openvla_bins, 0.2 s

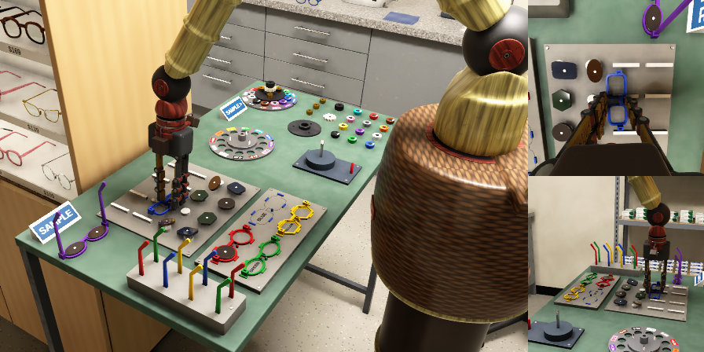R -223 46 1234, -10 88 47, -88 -30 37, 37. Base. Camera 754, 3 -83 -55

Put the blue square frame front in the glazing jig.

131 118 121 129 129 126 62 128 128 128
